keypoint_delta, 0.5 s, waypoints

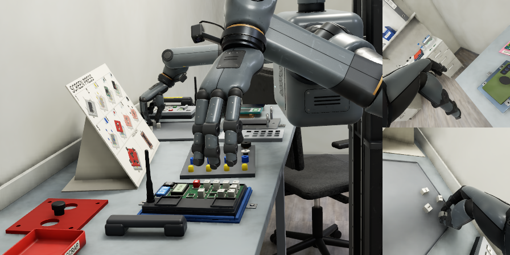R -167 435 2018, -3 100 -1, -96 -3 -29, 1, tips 16 33 124, 24 57 125, 6 43 73, -13 41 66. L 31 212 783, 1 100 -2, 41 1 91, 96, tips 17 13 122, 29 -106 123, 6 -107 125, -18 -107 121. Base. Camera 460, -1 23 97, 100 6 0

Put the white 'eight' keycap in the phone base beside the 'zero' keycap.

R500486500496501499504501501t501504499i500496499m500500497r500500497 L501500499t500500500 B500500500
